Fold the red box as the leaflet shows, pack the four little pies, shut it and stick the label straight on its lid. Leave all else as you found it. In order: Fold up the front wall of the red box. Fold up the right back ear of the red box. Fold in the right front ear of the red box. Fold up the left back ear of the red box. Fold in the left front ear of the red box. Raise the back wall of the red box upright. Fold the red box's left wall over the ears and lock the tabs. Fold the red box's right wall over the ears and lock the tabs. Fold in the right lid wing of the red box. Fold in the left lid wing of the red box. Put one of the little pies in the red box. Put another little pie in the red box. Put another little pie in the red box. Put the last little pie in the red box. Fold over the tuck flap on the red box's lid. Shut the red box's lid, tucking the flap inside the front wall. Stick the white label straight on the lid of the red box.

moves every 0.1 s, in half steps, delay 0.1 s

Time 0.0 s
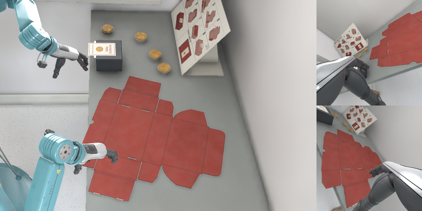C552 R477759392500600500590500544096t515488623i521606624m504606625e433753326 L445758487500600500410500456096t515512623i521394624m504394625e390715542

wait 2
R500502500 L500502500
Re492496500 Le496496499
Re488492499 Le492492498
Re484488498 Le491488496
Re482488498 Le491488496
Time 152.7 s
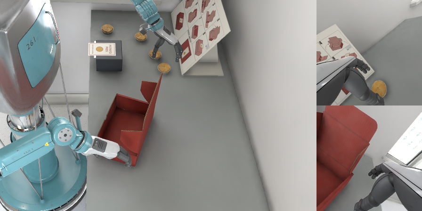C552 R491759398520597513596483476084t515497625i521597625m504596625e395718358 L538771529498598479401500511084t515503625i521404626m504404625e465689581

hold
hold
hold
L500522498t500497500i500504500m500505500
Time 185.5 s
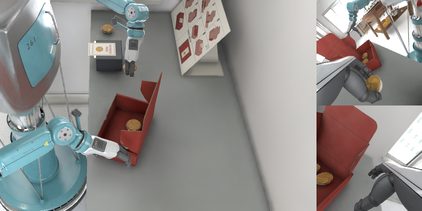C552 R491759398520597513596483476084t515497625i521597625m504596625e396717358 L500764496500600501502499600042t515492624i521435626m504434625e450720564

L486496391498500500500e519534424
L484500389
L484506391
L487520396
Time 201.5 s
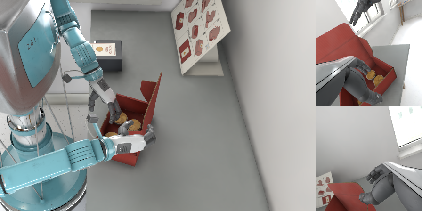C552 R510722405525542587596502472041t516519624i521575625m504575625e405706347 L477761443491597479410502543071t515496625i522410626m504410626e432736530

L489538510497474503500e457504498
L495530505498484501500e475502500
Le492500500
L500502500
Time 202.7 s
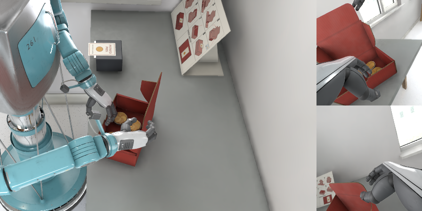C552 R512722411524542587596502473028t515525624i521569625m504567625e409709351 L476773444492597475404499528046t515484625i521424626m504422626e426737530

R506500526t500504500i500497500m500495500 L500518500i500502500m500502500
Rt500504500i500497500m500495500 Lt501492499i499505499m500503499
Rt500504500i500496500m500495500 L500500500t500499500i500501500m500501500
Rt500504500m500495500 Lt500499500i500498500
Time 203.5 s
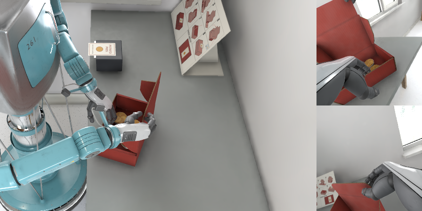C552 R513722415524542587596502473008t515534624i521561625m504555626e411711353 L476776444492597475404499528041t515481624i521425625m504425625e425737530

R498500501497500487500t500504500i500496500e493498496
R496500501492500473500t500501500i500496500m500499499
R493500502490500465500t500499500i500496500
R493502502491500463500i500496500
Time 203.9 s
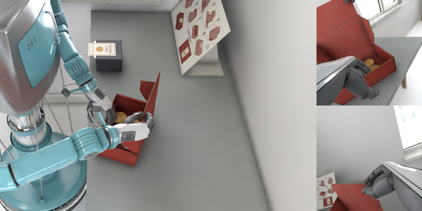C552 R513722415528542586596492473003t515537625i521556625m504552626e409711352 L476776444492597475404499528041t515481624i521425625m504425625e425737530

R491502502490500465500i500495500
R489502503490500465500t500507498i500498499m500498499
R484504504490500465500t501517494i499492496m500495498
R482506506490500465500t502526489i499486492m501492496
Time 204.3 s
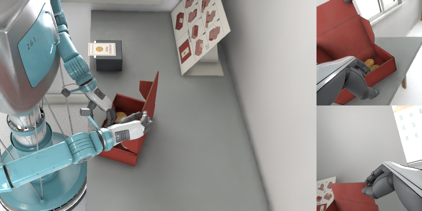C552 R511722416540539583589462475000t516537624i521554626m504551625e406709350 L476776444492597475404499528041t515481624i521425625m504425625e425737530

R480506505490500465500t502525489i499482491m501493496
R478508505491500463500
R478512505489500462500
R480514505488500464500i503481491m500493496
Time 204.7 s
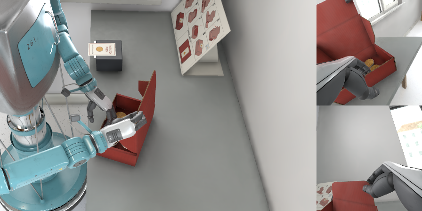C552 R507723417550533580575438478000t517541623i516554625m505549624e406707349 L476776444492597475404499528041t515481624i521425625m504425625e425737530

R482518506490500467500t499521490
R484520506490498465500
R484522506490498465500t494520491m500495498
R486524505488500464500
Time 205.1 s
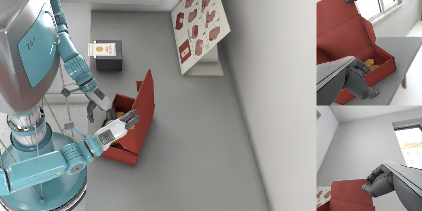C552 R503725418558524578557419483000t522543623i522556625m505547623e406710351 L476776444492597475404499528041t515481624i521425625m504425625e425737530

R488530505488500466500t492518492i498480491
R493534504488500466500
R495536503488500466500t490514493i500475488m501495497
R496536501488500466500t488511495i504477490m501493496 L502494499
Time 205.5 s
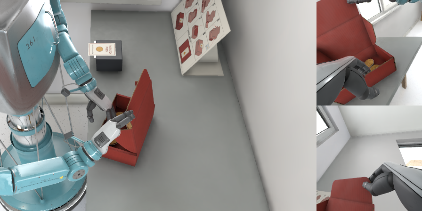C552 R501728419563515577536407489000t523549621i516558625m504548624e408713355 L476776444492597475404499528041t515481624i521425625m504425625e425737530

R498540501487502468500t495514493i503479492m500494496 L502456499501500502500
R502540500489502470500 L504414499503500505500e524498485
R502532500492500484500 L508392500502500507500e553496484
R504522499 L512388501502500509500e562494476
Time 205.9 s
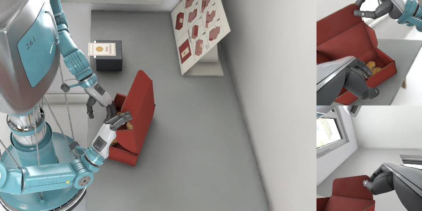C552 R500731419565504576511401496000t525553619i516559626m503552625e413718361 L476767445491597476404498527041t515481624i521425625m504425625e427737529

L519390507502500509500e558492465
R504516499499502504500 L528392511502500507500e571484464
L540398512502500507500e601470475
L553404509502500509500e624452483
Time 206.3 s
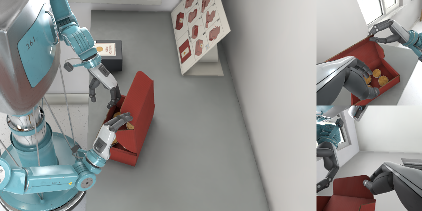C552 R499732419565502576507400497000t525553619i515560626m502553626e414718362 L480742446486596477404492527041t515481624i521425625m504425625e446733522

L570418499504500509500e629438487
L584432486504500507500e623426487
L598446471502500507500e612416490
L603462459501500506500e598412493
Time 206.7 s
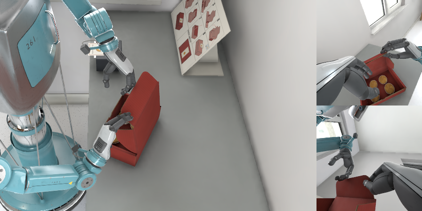C552 R500732419566502575507400497000t525553619i515560626m502553625e414718362 L494725446481596479405487527039t515481624i521425625m504429625e471718519

L606482454501500506500m500495501e582412493
L602504455501500506500m500493501e565418493
Rt494515492i504478491 L572546468500500508500m500493501e533456502
Rt494519490i504481492m503489495 L537582484501498506500i500490501e501502506
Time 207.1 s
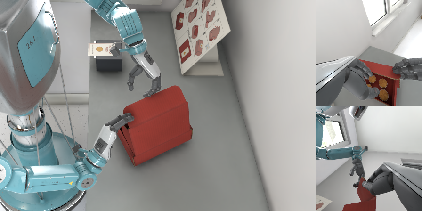C552 R501733419566503575507400497000t524545623i516558626m502555626e414719362 L513722437476595481406481527037t515481624i521434624m504425625e485703518

Rt497524487i504486494 L512572495i501488502m500501500e488518505
Rt503527487i503492497 Li501487502
Rt504528485 L499510498
Lm500501500
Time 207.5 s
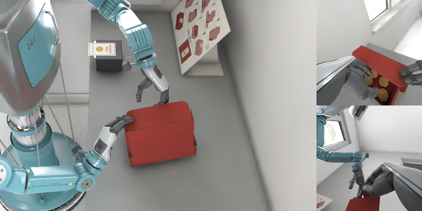C552 R500734419566503575508400497000t519540624i521553625m504554626e414719362 L516732436474595481406479526043t515481624i521423626m504424625e483705519

Rt504527486i499490496
R503504503 L500510510500506500500i500499499
R511502505t505527486 L500520533500516498500i500500499
R517504504t506528485 L501526548499524496500i500502499
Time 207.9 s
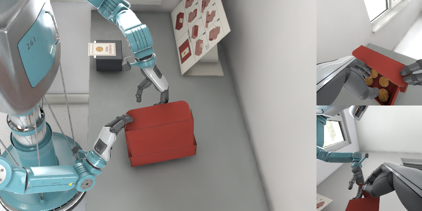C552 R500734419566503575508400497000t520541624i520554625m504554626e415719363 L516733438474595481406480529043t515481624i521421626m504425625e483706522

R519504505t506529484i500490496m501490496 L501526546498530493500i500504500
R520504503 L504528534498534491500
R520504503 L506532524498536491500
R520506503 L508536518500536492500i500501500
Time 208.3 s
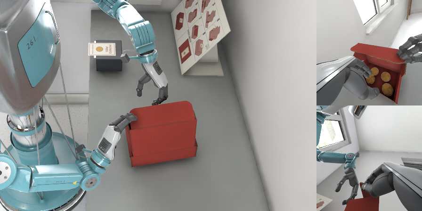C552 R504733420566503575508400497000t522542623i520555625m504554626e417719364 L517738446475596485413484546042t515481624i521424625m504425625e482707531

R520506503 L509538515500536492500
R520506503 L510540509498536491500
R520506503 L511540505498536491500
R516506502 L510540502499536489500
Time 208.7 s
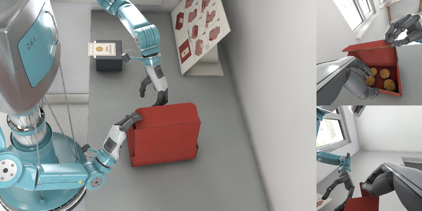C552 R508734420566503575508400497000t522543623i520555625m505554626e421719366 L519746449478597491427489568041t515481624i521425625m504425625e481708535

Rt505527485 L510540500499536489500
L508542500498536491500
L506540499498536491500
L504540501498536491500
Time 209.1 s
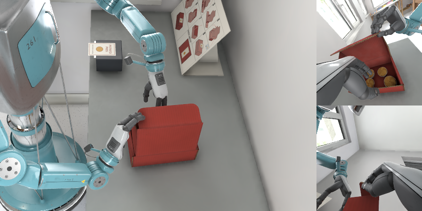C552 R509734421566503575508400497000t523543623i520556625m505554626e422719367 L521756449483598495449495586041t515481624i521425625m504425625e480708534

L502542500499536489500
L500542500499536489500
L498542501498536491500
L500532502499528494500
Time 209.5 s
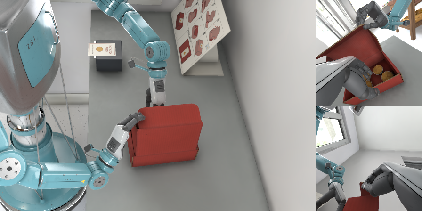C552 R509734421566503575508400498000t523543623i520556625m505554626e422719367 L521764450489599498473499596041t515481624i521425625m504425625e480709531

L500516500499514496500
L500504498500504498500
Ri500486495m500490495
L500500500
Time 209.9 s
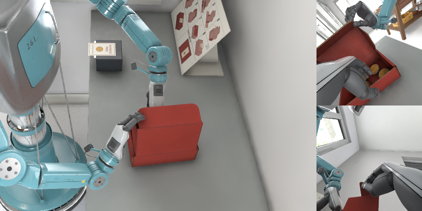C552 R509734421566503575508400498000t523543623i520556626m505554626e422719367 L521768450491600498483500598041t515481624i521425625m504425625e480709530

R500500500500500500500
hold
Rt504526486i498485494m500491496
hold
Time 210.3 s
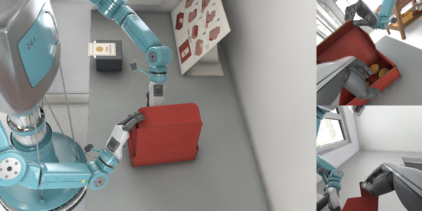C552 R509733421566503575507400498000t524543623i521556626m504553626e422719367 L521768450491600499482500598041t515481624i521425625m504425625e480709530

Rt503522488i499487495m501493497 L500502500t500499500i500501500m500502500
R502504499493498511500t501509496i500494498m501497498 L500518500t500496500i500505500m500505500
R502504499487498519500t500499500i501500500m501500500 L500540500m500505500
R501504496483498520500t499498500i501501500m500501500 L500554500t500496500i500505500m500505500
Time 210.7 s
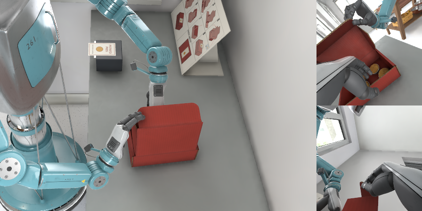C552 R510734421565507576510401501000t525544622i520558626m504555627e421718365 L521770450491600499482500598036t515479624i521428625m504428625e479710529

R500502498481498520500t499497500i501501499m500500499 L500554500t500496500i500505500m500505500
R502500499479498519500t499497500i500500499m500500499 L502538500t500496500i500505500m500505500
R502498500479498519500t499495500i500502499m500503498 Lt500496500i500505500m500505500
R502500499486498513500t495494501m500505498 Lt500496500i500505500m500505500
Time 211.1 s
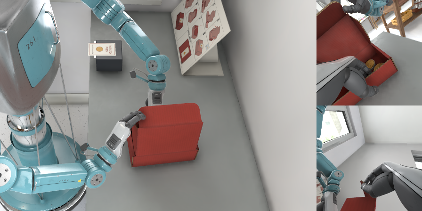C552 R509734421562525574523404514004t524540622i521561626m504558627e418712357 L522779450491600499482500598025t515475624i521434625m504434625e478712525

R502500499494500507500t494494502 L500500500t500496500i500505500m500505500
R506500501t494496501m500502499 Lt500496500i500505500m500505500
R509498504t496497501i499497499m500499500 Lt500496500i500505500m500505500
R511498505t497499501 Lt500496500i500505500m500505500
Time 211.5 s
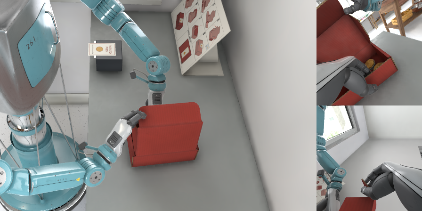C552 R510734421560531573527405518014t518534624i521564626m504562625e418711356 L522779450491600499482500598015t516470624i521440625m504441626e478712525

R511498505 Lt499495500i500505500m500506500
R511498505t499500500i500497499 Lt499495500i500506500m500503500
R511498505 Lt500495500i500501500m500500499
R507498504t499499499 Lt500495500
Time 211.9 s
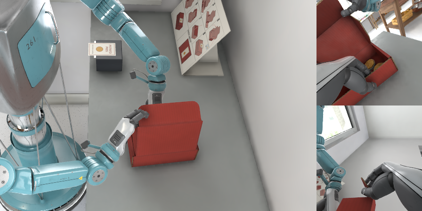C552 R512733421560531573527405518013t516534625i521562625m504561625e420711357 L522779450491600499482500598005t515465624i521445626m504444626e478712525

Rt498499500i500498500 Lt500495500
Lt500495500
Rt499501500i500501500 Lt500498499i500504499m500501500
R502502500t500505498i500499499m500498499 Lt501491496i499510496m500504498
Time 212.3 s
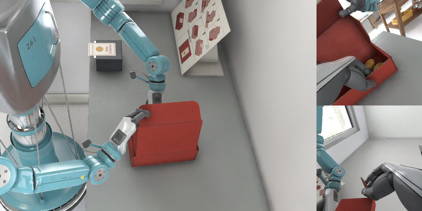C552 R512733422560531573527405518013t516533624i521561625m504561625e420711357 L522779450491600499482500598001t515460625i521444626m504443625e478712525

Rt500506498 Lt502481491i499516493m501508496
Rt500504499i500497500 Lt503476488i498519491m501509495
Ri500496499m500499500 Li498518492
Rt499503499i500495499 Li496517492m500508497
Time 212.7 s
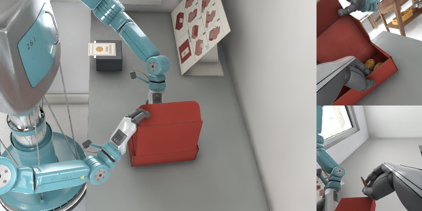C552 R513733422560531573527405518008t516537623i521562625m504559624e420711357 L522779450491600499482500598000t516458623i525446625m505445624e478712525

Rt499504499i500494498m500499500 L496498501m500507497
R500500500t499505498 L492498500500494500500
R498502500500498498500t500506498i500493498m500498499 L485500502500486502500
R497502497503498497500t500506498 L476500504499476504500
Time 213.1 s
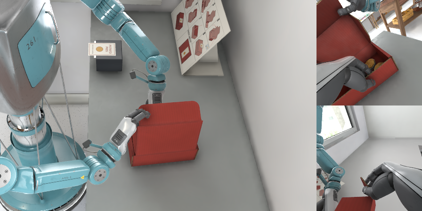C552 R513733422561531573527405518006t516538623i521561625m504558624e420712357 L521779450492600498479500598000t516458623i525447625m505445625e477713527

R497502497503498497500t500506498i499492497 L468500504499470504500
R497504497503500497500t500507498i499491497m500499500 L460500504499466504500
R497504497503500497500m500499500 L456502504499462506500
R497506497503498495500t499507498i500491497m500498500 L452502501499460506500t504477490i494517492m500510496
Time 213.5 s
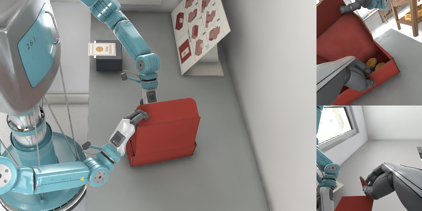C552 R511733421560528575524404516003t517541622i521560624m504557623e420712358 L516779451491599496461500592000t515458623i525447625m505444625e473716533

R499506498503498495500t499508497i499490497 L451502498499460506500
R499506498503498495500t499509497i499489496m500498499 L448502495499460506500
R500506498505498495500t499510496i499488496m500497498 L446504495499462506500t506478489m500512494
R500506498 L445504490497462505500
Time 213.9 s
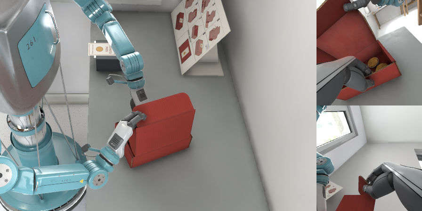C552 R510733420560523577520403513000t517542622i521558624m504555623e421713359 L507779450490599491434500575000t514457623i525448625m504442626e462724537

R500506500503500497500t499512496i500488496m500497499 L445504489497464505500
R502506500503500495500 L446506487497464505500
R502508500505498495500t499514494i499487495m501496499 L447506483497466505500t509478490i494517492
R501508502503498495500 L444506478496466507500m502515493
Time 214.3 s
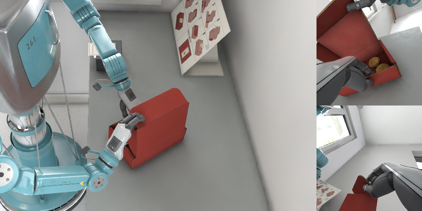C552 R509733419560519578517402510000t517543622i522557624m504555623e421714360 L500778448492599486419501558000t512457623i525448625m503441626e453729536

R503508505503498495500t499515493i499486494m500495498 L442506475496468507500t506478490i495515493m502512495
R503508505503500495500i499485493 L443506473497470505500e446520468
R502508507503500497500 L445506472497472505500
R504510507503500497500 L448506469495476505500
